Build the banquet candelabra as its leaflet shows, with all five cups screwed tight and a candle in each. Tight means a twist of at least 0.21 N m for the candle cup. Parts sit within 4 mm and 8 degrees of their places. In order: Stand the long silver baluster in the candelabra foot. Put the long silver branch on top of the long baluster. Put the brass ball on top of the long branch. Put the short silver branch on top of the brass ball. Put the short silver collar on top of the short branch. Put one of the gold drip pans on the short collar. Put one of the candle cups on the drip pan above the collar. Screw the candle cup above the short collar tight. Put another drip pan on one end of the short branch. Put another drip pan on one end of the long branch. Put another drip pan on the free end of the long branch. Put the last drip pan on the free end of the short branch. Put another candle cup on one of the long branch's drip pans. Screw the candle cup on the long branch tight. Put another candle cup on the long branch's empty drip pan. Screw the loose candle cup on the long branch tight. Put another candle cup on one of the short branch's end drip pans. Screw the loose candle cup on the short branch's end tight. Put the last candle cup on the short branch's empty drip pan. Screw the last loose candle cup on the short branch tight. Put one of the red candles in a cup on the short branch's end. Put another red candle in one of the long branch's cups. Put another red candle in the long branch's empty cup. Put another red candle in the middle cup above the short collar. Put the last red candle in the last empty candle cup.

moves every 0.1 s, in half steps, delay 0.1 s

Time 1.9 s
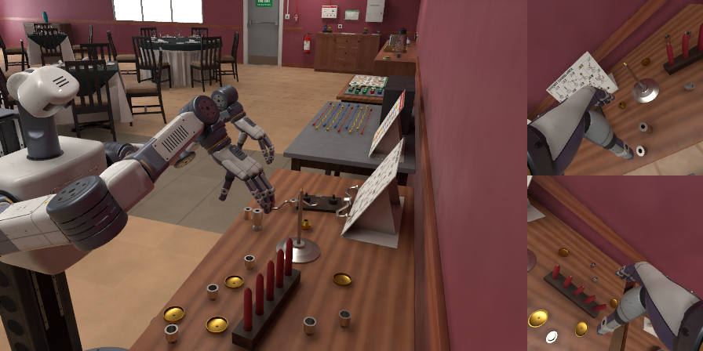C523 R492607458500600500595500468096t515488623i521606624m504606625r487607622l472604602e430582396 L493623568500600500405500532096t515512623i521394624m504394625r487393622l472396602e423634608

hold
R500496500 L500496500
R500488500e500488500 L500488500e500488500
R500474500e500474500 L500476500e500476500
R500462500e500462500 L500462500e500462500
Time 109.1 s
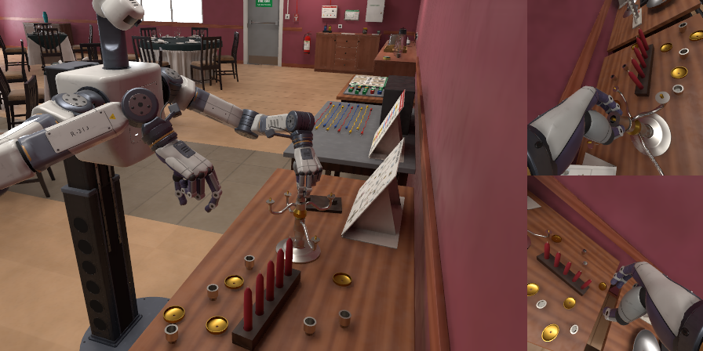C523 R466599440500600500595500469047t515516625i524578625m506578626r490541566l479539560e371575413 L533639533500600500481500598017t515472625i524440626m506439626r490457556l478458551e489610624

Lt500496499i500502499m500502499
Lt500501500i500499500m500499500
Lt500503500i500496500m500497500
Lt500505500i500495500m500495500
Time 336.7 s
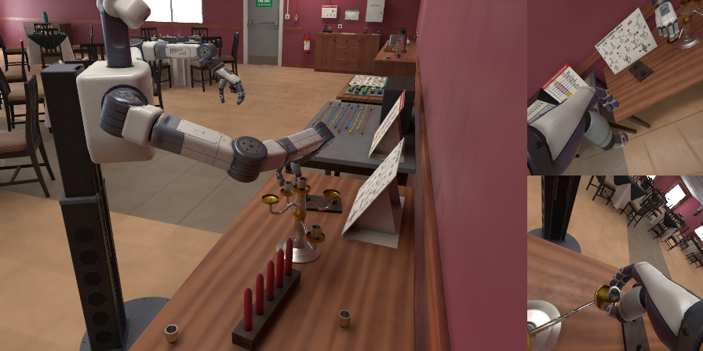C523 R525648570500600501413499549029t515525624i524569625m506569625r490540566l479539560e491597505 L468599675500600500403500524055t515488625i524418625m506418626r490460566l479461559e364553694

R501500498497486501500t500504500i500496500m500496500
R501500498497532501500t500499500e497504465
R499500497498574499500t501511497i499496499m500496499r500500499l500500499
R499502497498600499500t503524492i499490497m500491496r500500497l501500497
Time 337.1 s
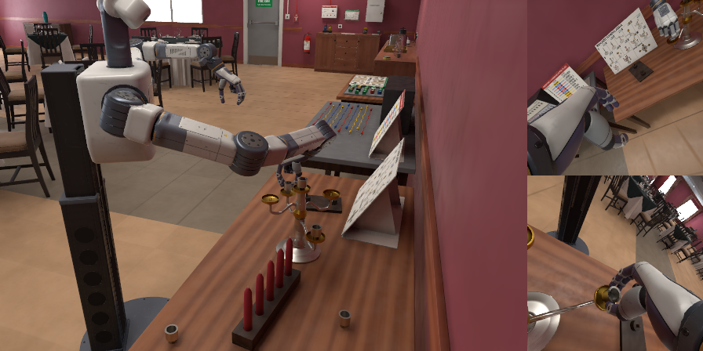C523 R525648570500600499421500561025t515527624i524567625m506566625r490540566l479539560e491597501 L468599675500600500403500524055t515488625i524418625m506418626r490460566l479461559e364553694

R499502497500610500500t504532487i498486495m500487494e474528384
R500500500503610499500t504529489r500500497l501501497
R500500500503608499500t504529489i498485496m499486495r500500497l501501497
R499498502503602499500t504527490i498486496m499487495r500500497
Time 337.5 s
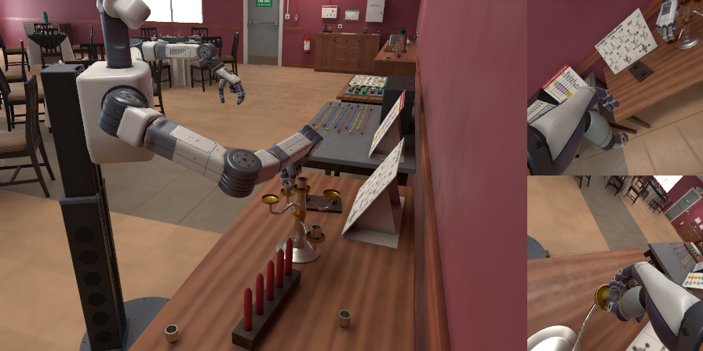C523 R525648570500600499487501599021t514530624i524566625m506566624r490540562l479540556e485602480 L468599675500600500403500524055t515488625i524418625m506418626r490460566l479461559e364553694

R499500502500596500500t504525491i498487497r500500497l500500498e478510454
R501500503500594500500t504521493i498490497m500491497r500500497l500500498
R502500501500594500500t503517495i498493498m500493498l500500498
R502500501501598498500t503514496i498494498m500495498r500501498l500501498
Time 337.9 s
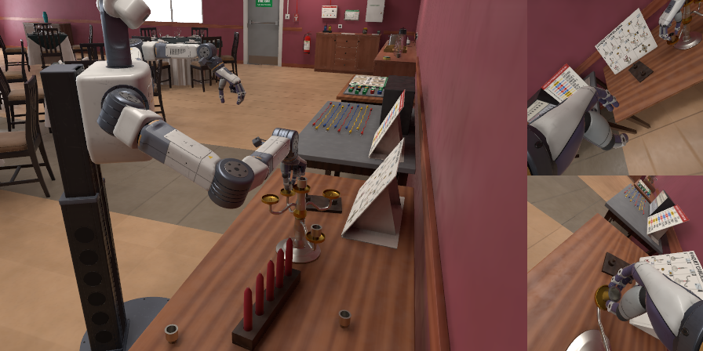C523 R525648570499600499552501585022t515529624i524566625m506565625r490540559l479540553e482604473 L468599675500600500403500524055t515488625i524418625m506418626r490460566l479461559e364553694

R502500501501602498500t502512497i498495498r500501498
R502500501500606500500t502510498i499495499m501496499l500501499
R503500502500610500500t502512497r499501499l500501499
R503500502498612499500t503516495i499493498m500494498
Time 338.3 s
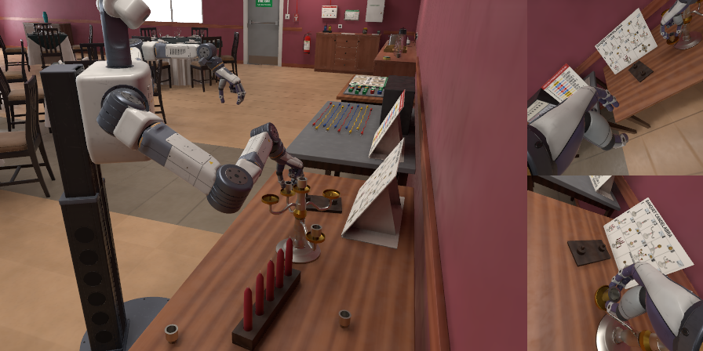C523 R525648570500600501596500526023t515528624i524566625m506565625r490541557l478541551e481611482 L468599675500600500403500524055t515488625i524418625m506418626r490460566l479461559e364553694

R502500501497602501500m500495498r499501499
R502500501497564501500t503515496i499495499r500502499e505510561
Rt503514496m500496498
Rt504516496m500495498
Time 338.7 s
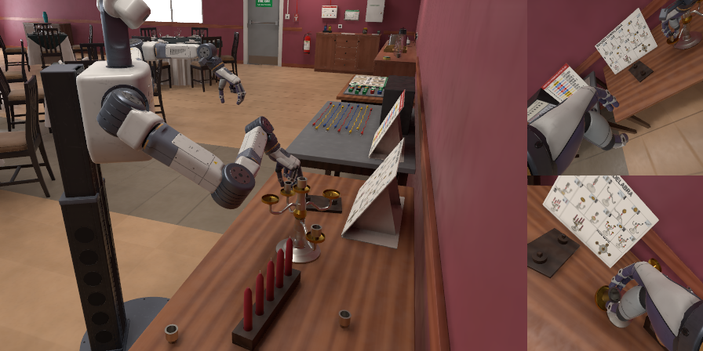C523 R525648570500600501598500478022t514528624i524565625m506565625r490543556l478542551e482615494 L468599675500600500403500524055t515488625i524418625m506418626r490460566l479461559e364553694

Ri499494498
R503500499
R503500499497514501500t503514496i499495498
R503500499499536502500
